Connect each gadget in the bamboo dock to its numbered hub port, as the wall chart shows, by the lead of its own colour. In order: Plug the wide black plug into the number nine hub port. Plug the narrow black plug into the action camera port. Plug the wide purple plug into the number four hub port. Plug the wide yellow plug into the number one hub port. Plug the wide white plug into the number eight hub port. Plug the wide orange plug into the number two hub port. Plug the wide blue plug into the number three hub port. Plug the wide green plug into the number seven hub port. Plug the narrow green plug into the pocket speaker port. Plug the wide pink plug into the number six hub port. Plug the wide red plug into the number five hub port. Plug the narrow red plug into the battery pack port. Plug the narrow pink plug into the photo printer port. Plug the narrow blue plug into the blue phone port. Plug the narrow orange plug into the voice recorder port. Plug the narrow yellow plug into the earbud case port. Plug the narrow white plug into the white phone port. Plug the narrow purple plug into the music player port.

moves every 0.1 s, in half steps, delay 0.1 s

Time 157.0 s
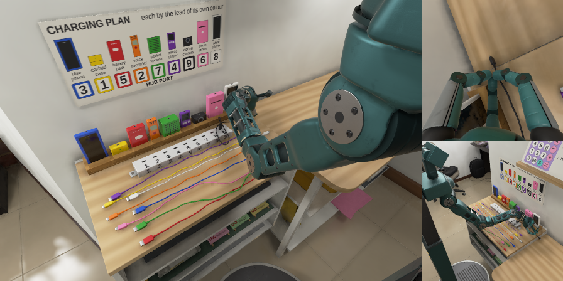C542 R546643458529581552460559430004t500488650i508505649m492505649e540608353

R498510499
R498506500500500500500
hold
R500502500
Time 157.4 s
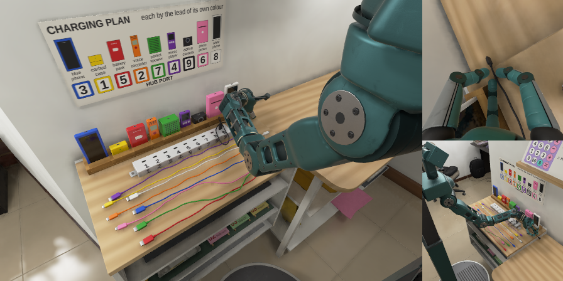C542 R545645458530581551459559431015t500484653i514508652m487508652e539607353

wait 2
R500504498t500505500i496498500m504498500
hold
R500504498t500506500i496498500m504498500
R498504499t500506500i496498500m504498500
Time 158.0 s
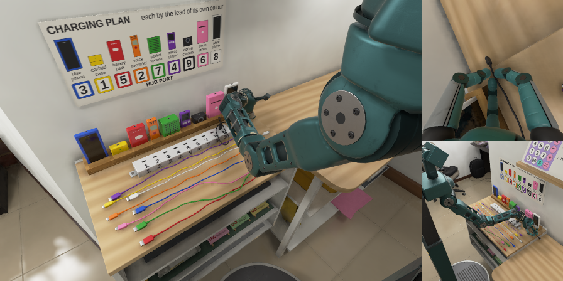C542 R545645458530581551459559431008t500488653i510506652m490506652e539608353

R498504499t500505499i496498500m504498500
Rt500506499i496498500m504498500
Rt500505500i496497500m504497500
Rt500505500i495497500m505497500
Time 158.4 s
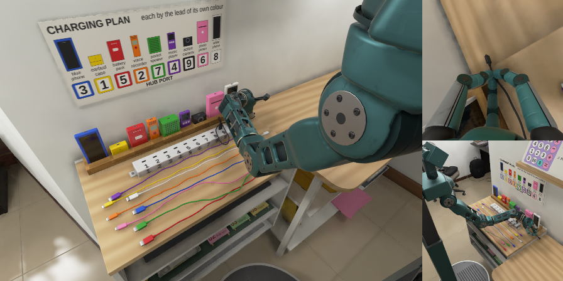C542 R545645458530581551459559431001t500493653i508505653m492505653e539608353

Rt500506499i494497499m501499499
Rt500505498i494496497m506496497
Rt500509495i489494493m511493493
Rt500512493i485491490m516491491
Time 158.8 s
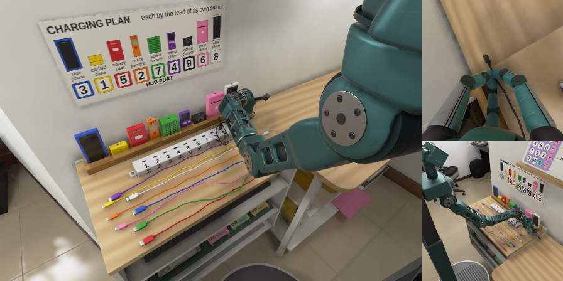C542 R545645458530581551459559431000t500495654i507504654m492505654e539608353

hold
Ri486492491
hold
hold
R502502500
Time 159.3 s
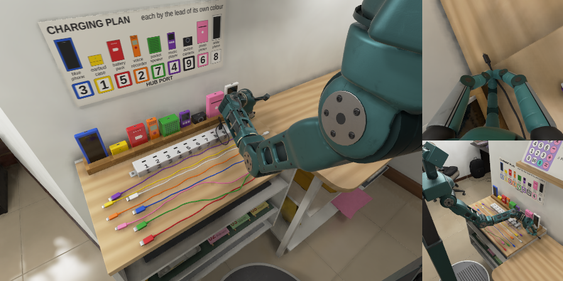C542 R545645458530581551459559431000t500495654i507504654m493504653e539608353

R502500500
R502496500
R500490498
R499484494
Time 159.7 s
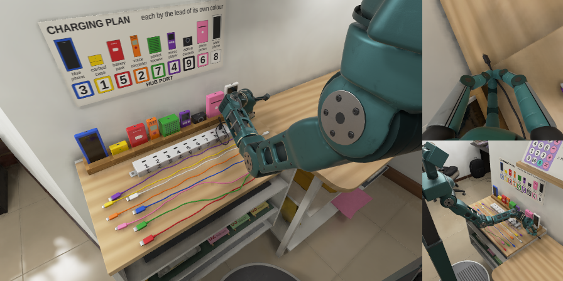C542 R545645457530581551459559430000t500495654i507504654m493504654e539608352

R498484490
R497486486
R494488485
R495492487
